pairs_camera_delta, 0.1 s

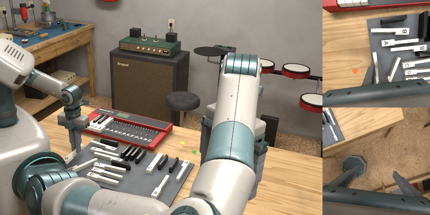R 151 161 827, -2 90 44, 63 35 -69, 128. L -372 182 1580, -2 90 44, 94 17 -31, 11. Base. Camera 1776, 2 -90 -44

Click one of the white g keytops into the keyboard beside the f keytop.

R: position x=+0 y=+0 z=+0 rotation rx=+0.1 ry=+0.0 rz=+0.0 | L: position x=+15 y=-37 z=+14 rotation rx=+0.0 ry=+0.4 rz=+0.3 grip=-11 | base forward=+0 left=+0 turn_left=+0.0
